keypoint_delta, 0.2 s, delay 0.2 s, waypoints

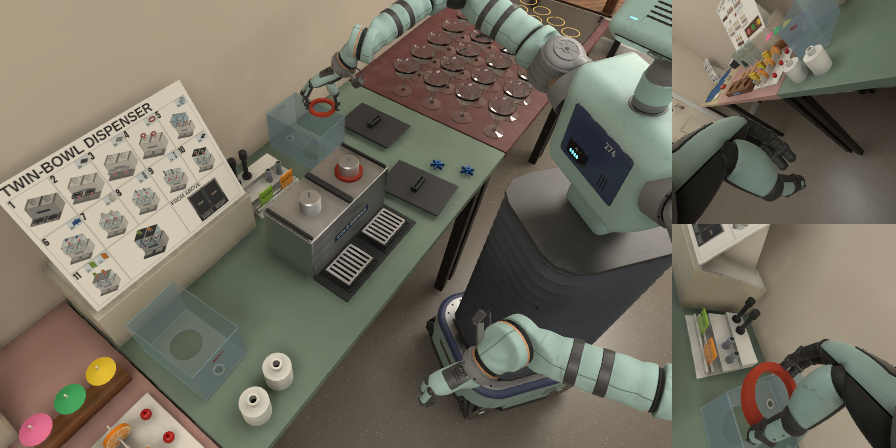R -32 780 1016, 0 100 1, -99 0 14, 65, tips 13 -1 105, 20 76 105, 5 77 105. L 193 884 300, 0 100 -1, 94 0 34, 15, tips 13 -25 105, 18 -53 105, 4 -53 105. Base. Camera 1807, 1 78 62, 100 -1 0

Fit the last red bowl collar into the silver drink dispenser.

R490490400486500502514500498t501514501i499492501m500494500 L501500499502500503494499500i500500500m500500500 B500500500
